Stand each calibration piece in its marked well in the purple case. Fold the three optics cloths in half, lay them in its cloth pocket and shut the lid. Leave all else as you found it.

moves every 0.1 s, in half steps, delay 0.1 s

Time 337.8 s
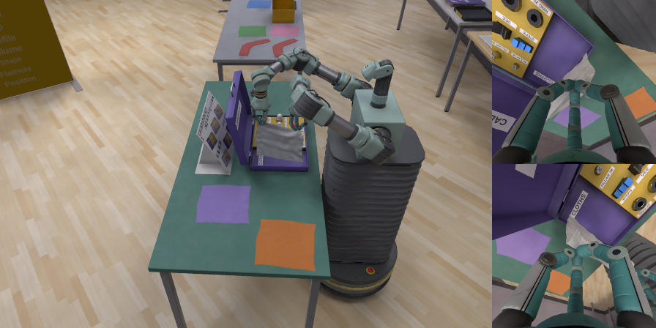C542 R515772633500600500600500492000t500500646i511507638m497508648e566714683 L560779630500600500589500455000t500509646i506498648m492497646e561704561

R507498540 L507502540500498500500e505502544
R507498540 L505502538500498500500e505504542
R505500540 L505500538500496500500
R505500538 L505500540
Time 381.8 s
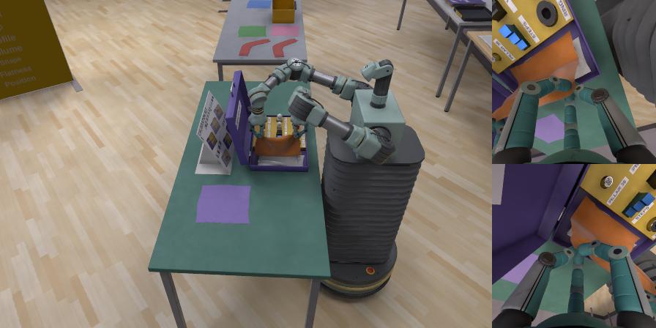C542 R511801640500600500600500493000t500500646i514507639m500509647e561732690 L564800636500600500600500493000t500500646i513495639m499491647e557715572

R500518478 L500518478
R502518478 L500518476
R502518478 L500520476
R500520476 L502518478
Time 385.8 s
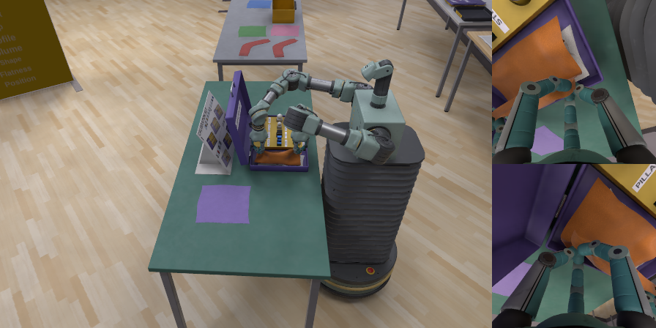C542 R512820635500600500600500492000t500500646i514507639m501509647e558744687 L565819631500600500600500493000t500500646i513495639m499491647e552727571

R504508522 L504510524
R506508522 L504510522
R506508522 L504510522
R504510522 L504510522
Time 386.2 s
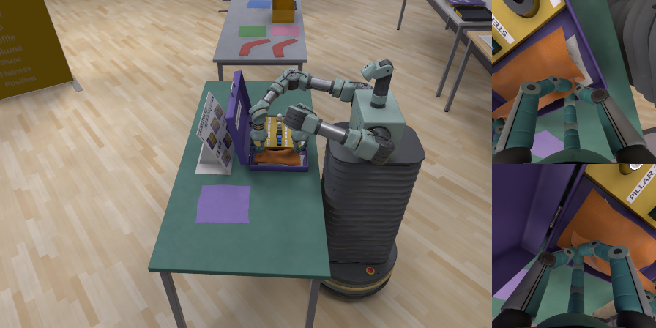C542 R513822640500600500600500492000t500500646i514507639m501509647e559745691 L565822635500600500600500493000t500500646i513495639m499491647e552729576

R503512520 L505512520
R503514518 L503514516
R505516516 L503514516
R503516516 L503516516
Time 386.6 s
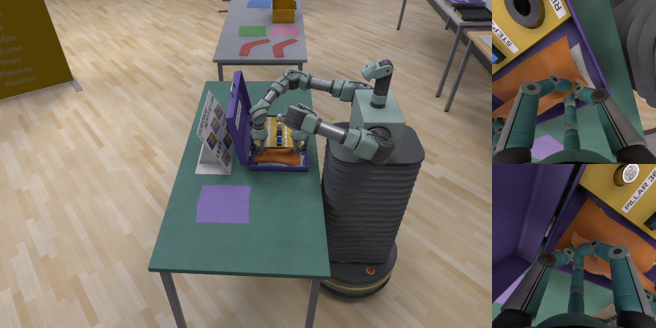C542 R513825644500600500600500492000t500500646i514507639m501509647e560747693 L565824639500600500600500493000t500500646i513495639m499491647e553732579

R503516516500500502500 L503516516
R503516516 L503516514
R505516516 L503516514
R505516514 L503516514
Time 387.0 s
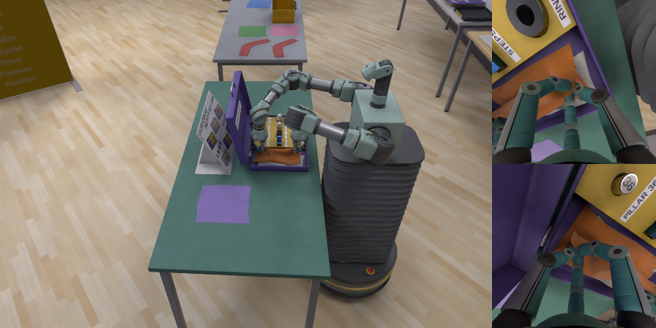C542 R513829647499600500600501492000t500500646i514507639m501509647e560749696 L565828642500600500600500493000t500500646i513495639m499491647e553735583

R503514512 L503514512
R503512508 L504512506
R502510504 L502510504
R502510502 L502510502
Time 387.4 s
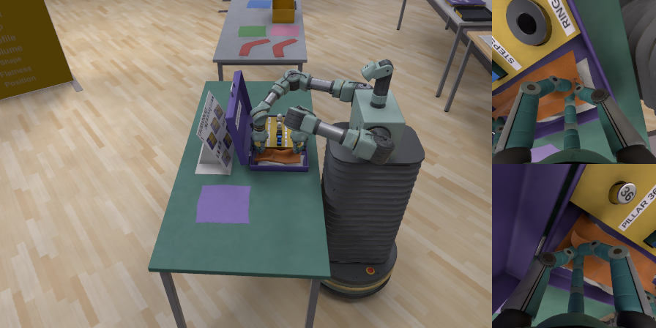C542 R513832649500600500600500492000t500500646i514507639m501509647e561751697 L566831645500600500600500493000t500500646i513495639m499491647e553737585

R502510502 L502512504
R502510504 L502510504
L502506502
hold
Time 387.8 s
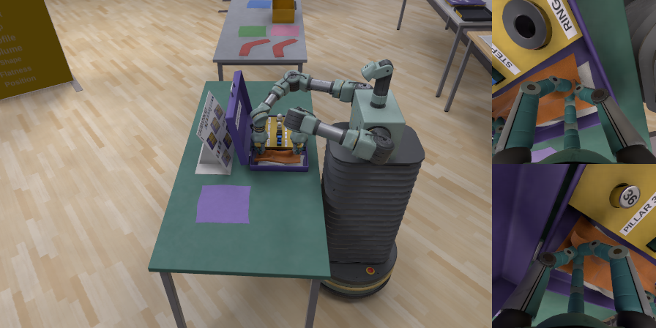C542 R513834650500600500600500492000t500500646i514507639m501509647e561752697 L566833646500600500600500493000t500500646i513495639m499491647e553739586

hold
hold
L502498498
hold
R502496496
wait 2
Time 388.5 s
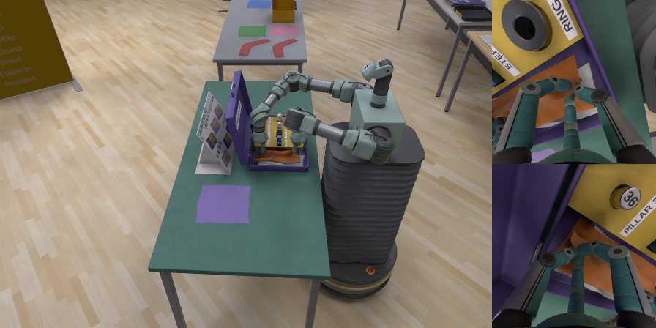C542 R513834650500600500600500492000t500500646i514507639m501509647e561752697 L566834646500600500600500493000t500500646i513495639m499491647e553739586

hold
R504498502 L504498504
R505498508 L505498508
R505498512 L505500512
R505498512 L505500512
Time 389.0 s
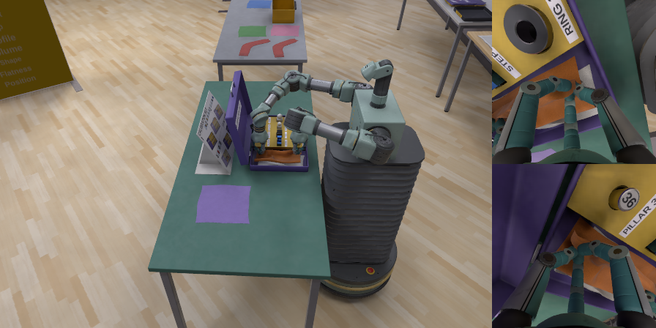C542 R514834651500600500600500492000t500500646i514507639m501509647e561752698 L566834647500600500600500493000t500500646i513495639m499491647e554739588

R505498510 L505500512
R505500508 L505500512
R504498506
R504498502
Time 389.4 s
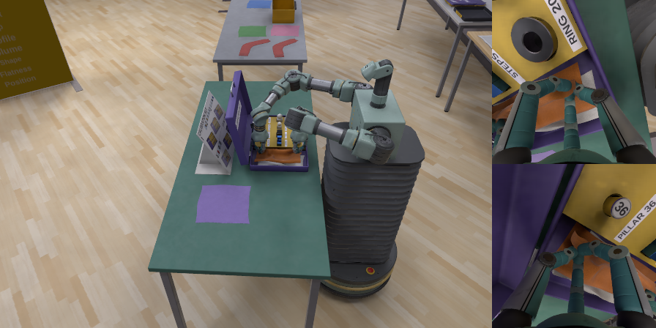C542 R514835653499600500600501492000t500500646i514507639m501509647e562752700 L566834650500600500600500493000t500500646i513495639m499491647e555740590

hold
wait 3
Rt500524482i487494493m531477468 Lt500477481i487505493m531523469
Rt500504493i496499500m512488486 Lt500497493i496500500m513512486
Rt500482501i506505506m487502498 Lt500518500i507494506m488498498
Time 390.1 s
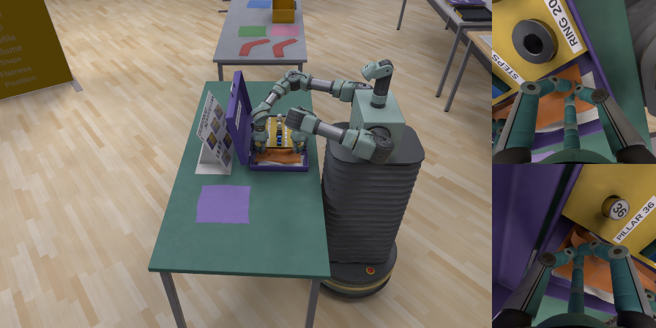C542 R514835653499600500600500492001t500499646i514507639m500509647e562752700 L566834650500600500600500493000t500501645i513495639m499491647e555740590

Rt500474501i510507507m478508499 Lt500527502i511491508m478492500
Rt500477502i512509507m475510501 Lt500526502i512490507m475490501
Ri507504503m483505502 Lt500514501i506495503m483495502
Ri502501501m493500501 Lt500503500m493500501
